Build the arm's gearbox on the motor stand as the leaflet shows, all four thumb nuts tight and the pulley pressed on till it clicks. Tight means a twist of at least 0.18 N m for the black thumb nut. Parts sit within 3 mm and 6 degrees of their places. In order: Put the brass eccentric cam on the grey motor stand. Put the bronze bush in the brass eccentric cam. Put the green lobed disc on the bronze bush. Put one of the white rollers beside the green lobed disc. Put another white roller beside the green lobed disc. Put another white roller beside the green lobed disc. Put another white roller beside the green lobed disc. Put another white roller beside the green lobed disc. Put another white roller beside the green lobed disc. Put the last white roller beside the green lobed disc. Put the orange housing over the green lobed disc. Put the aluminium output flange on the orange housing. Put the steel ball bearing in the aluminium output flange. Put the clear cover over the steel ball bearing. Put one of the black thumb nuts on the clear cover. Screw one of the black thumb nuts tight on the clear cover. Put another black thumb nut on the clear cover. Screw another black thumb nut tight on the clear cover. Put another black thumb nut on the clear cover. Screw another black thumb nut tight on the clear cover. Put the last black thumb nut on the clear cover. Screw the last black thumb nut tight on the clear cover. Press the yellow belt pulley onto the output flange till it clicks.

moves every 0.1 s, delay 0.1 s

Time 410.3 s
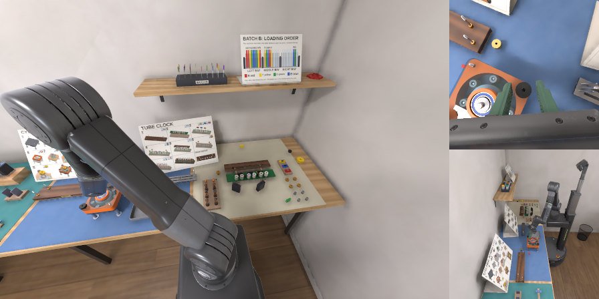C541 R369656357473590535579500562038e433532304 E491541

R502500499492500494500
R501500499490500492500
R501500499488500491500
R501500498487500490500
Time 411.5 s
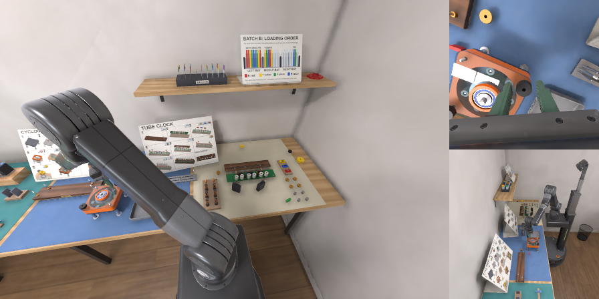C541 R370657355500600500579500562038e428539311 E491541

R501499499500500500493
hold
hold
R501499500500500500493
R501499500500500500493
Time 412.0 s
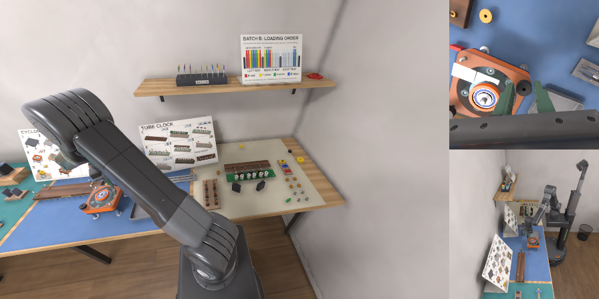C541 R370657355500600500579500562028e427539311 E491541

R501500500500500501493
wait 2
R501499499500500500493
R501499499500500500504
hold
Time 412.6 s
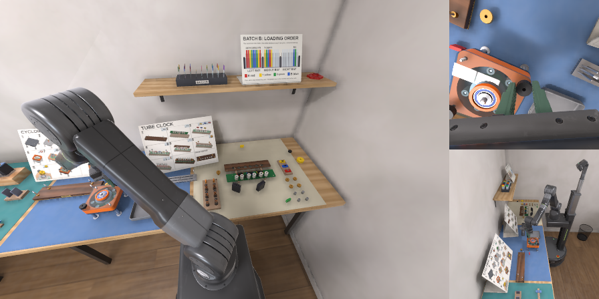C541 R370657355499600500578501562025e428539311 E491541

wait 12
R501499500500504500500
R501499500500510500500
R501499500500514500500
R501499499500515500500
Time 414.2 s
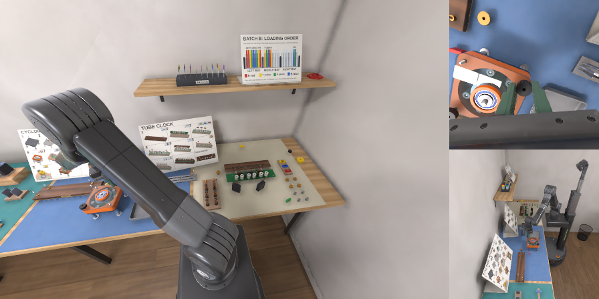C541 R370657355499600500584501554025e428539311 E491541

R501499499500515500500
R501499499500515500500
R501499500500515500500
R501499500500515500500
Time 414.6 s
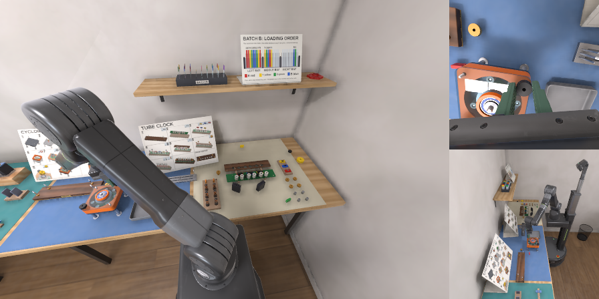C541 R370657355499600500593501536025e428539311 E491541

R501499500500515500500
R501499500500515500500
R501499500500516500500
R501499500500516500500
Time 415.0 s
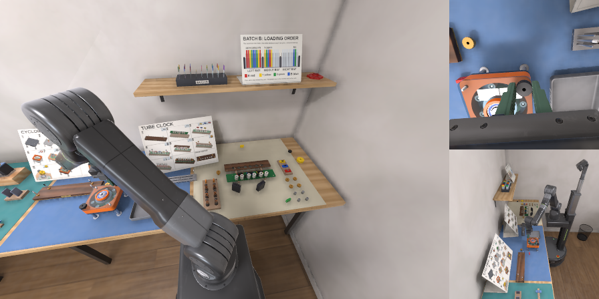C541 R370657355499600500599501510025e427539311 E491541

R501499500500515500500
R501499500500515500500
R501499500500515500500
R501499500500515500500
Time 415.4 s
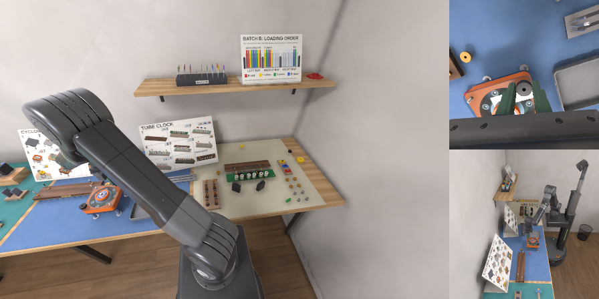C541 R370657355499600500599501487025e427539311 E491541

R501499499500515500500
R501499499501515500500
R501499500500511500500
R501499500500505500500
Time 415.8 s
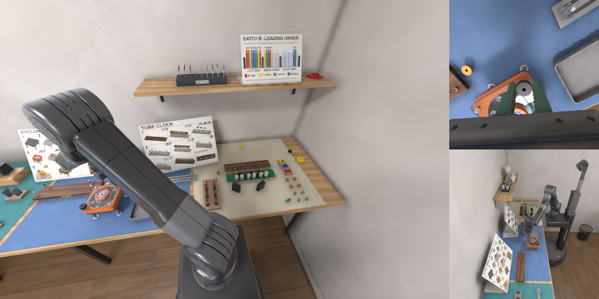C541 R370657355500600501594501465025e427539311 E491541

hold
hold
R501499500500502500500
R501499500500513500500
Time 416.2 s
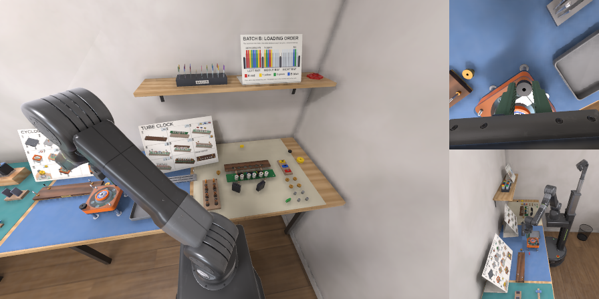C541 R370657355500600500592501462025e427539311 E491541

R501499500500525500500
R501499499500529500500
R501499499500530500500
R501499499500530500500
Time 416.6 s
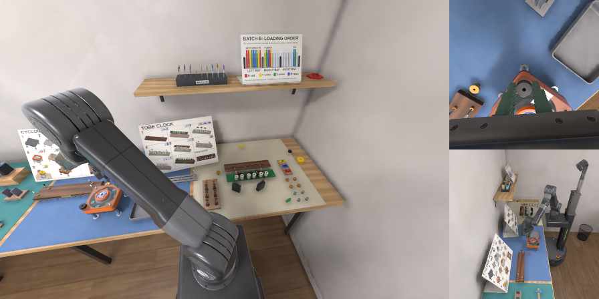C541 R370657355500600500569501428025e427539311 E491541

R501499500500530500500
R501499500500531500500
R501499500500531500500
R501499500500528500500
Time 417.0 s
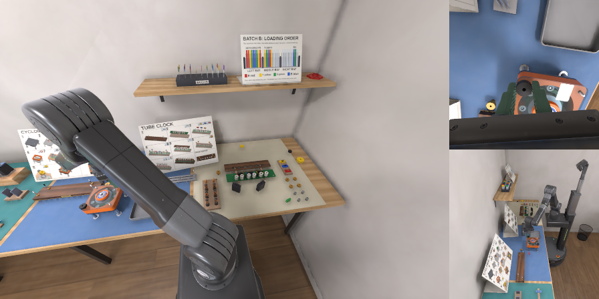C541 R370657355500600500529500404025e427539311 E491541

R501499499500517500500
hold
R501499499500501500500
hold
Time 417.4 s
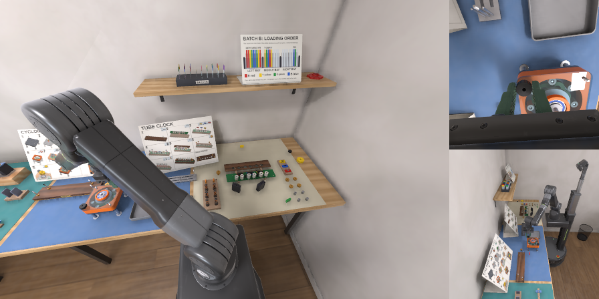C541 R370657355500600501514501401025e427539311 E491541

hold
R501499499500500500515
hold
hold
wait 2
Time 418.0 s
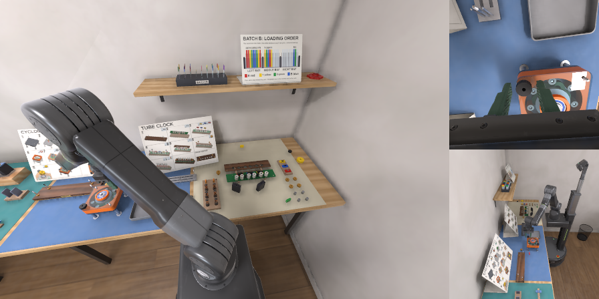C541 R370657355500600501514500401040e427539311 E491541

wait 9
R501499500500493500500
R501499500500481500500
R501499500500472500500
R501499500500470500500
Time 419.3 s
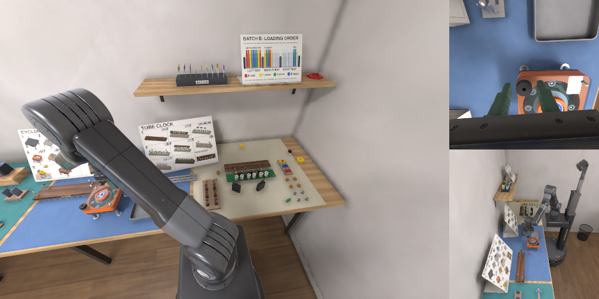C541 R370657355500600500532500405040e427540311 E491541

R501499499500470500500
R502499499500470500500
R501499500500469500500
R501499500500469500500
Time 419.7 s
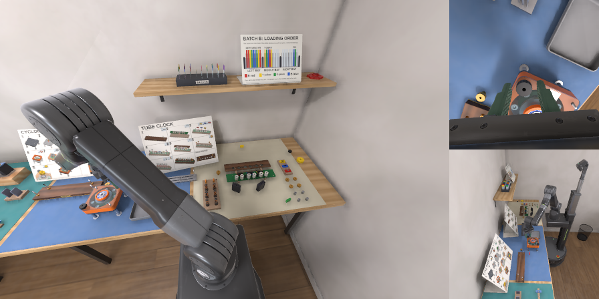C541 R370657355500600501572500430040e427539311 E491541

R501500500500470500500
R501499499500470501500
R501499499500470500500
R501499499500470500500
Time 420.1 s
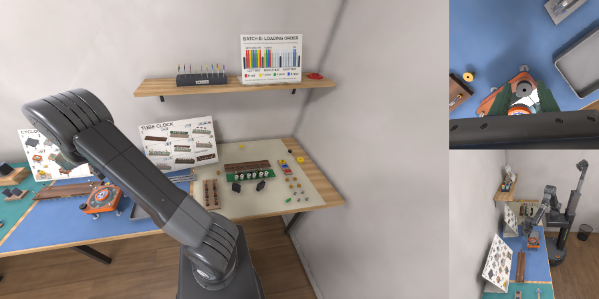C541 R370657355499600501595501470040e427539311 E491541

R501500499500470500500
R502499500500470500500
R501499500500470500500
R501499500500470500500
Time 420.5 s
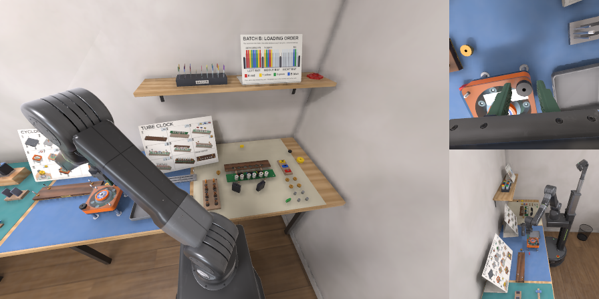C541 R370657355500600500599500516040e427539311 E491541

R501499499500470500500
R501499499500470500500
R501499499500469500500
R501499500500469500500
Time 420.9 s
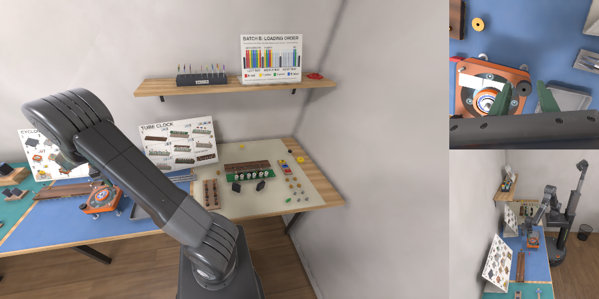C541 R370657355500600500581500558040e427539311 E491541

R502499500500470500500
R501499499500470500500
R501499499500470500500
R501500499500470500500
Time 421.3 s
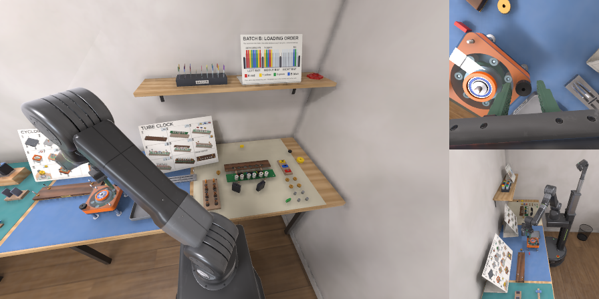C541 R370657355500600500551500586040e428539311 E491541

R501500499500470500500
R501499499500470500500
R501499500500470500500
R500499500500476501500
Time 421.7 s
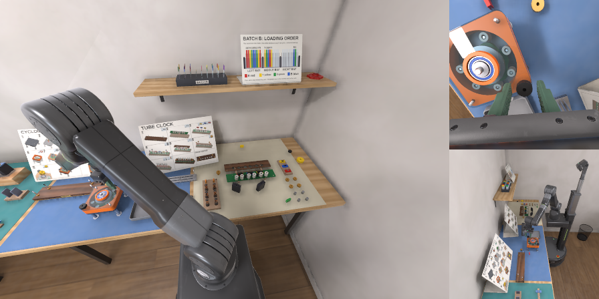C541 R370657355500600499502500600040e427539311 E491541

hold
R501499499501498500500
hold
R501499499500500500500
